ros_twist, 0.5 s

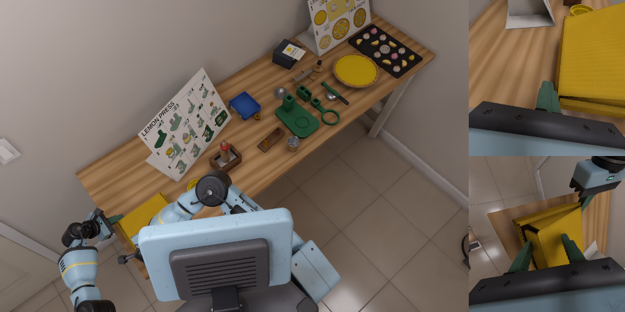R 474 66 126, 51 -1 -86, 86 -2 51, 57. L 648 81 59, 8 -74 -67, -99 3 -16, 0. Base. Camera -34 40 1451, 37 -31 -87, -65 -76 -1

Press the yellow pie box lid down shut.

right_twist: {linear: {x: -0.030, y: 0.001, z: -0.029}, angular: {x: 0.02, y: 0.40, z: 0.00}}
right_gripper: {position: 0.078}
left_twist: {linear: {x: 0.000, y: 0.000, z: 0.000}, angular: {x: 0.00, y: 0.00, z: 0.00}}
left_gripper: {position: 0.000}
cmd_vel: {linear: {x: 0.000, y: 0.000}, angular: {z: 0.000}}
